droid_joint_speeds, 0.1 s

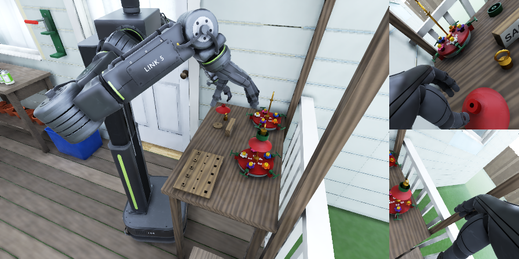R joints 142 98 -115 125 88 -81 19, 402 -379 506, 0 0 -100, 99 17 0, 81, tips 13 -10 103, 18 89 104, 3 90 105, -11 90 102, -24 88 86. L joints 45 67 -92 85 32 -8 45, 460 375 82, 4 0 -100, -95 32 -3, 36, tips 13 -15 104, 20 -64 105, 5 -64 105, -8 -34 55, -18 -33 50. Torso joints 933. Base. Camera 331 -835 774, -5 78 -62, 100 6 0

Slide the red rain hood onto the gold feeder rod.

[0.00, -0.01, 0.00, -0.01, 0.00, 0.01, 0.00, 0.00, 0.000, 0.000, 0.000, 0.000, 0.000, 0.000, 0.000, 0.000, 0.000, 0.000, 0.000, 0.000, 0.000, 0.000, 0.000, 0.01, 0.00, -0.01, -0.01, 0.00, 0.00, 0.00, 0.55, 0.000, 0.000, 0.000, 0.000, 0.000, 0.000, 0.000, 0.000, 0.000, 0.000, 0.000, 0.000, 0.000, 0.000, 0.000, 0.000, 0.000, 0.000, 0.00]
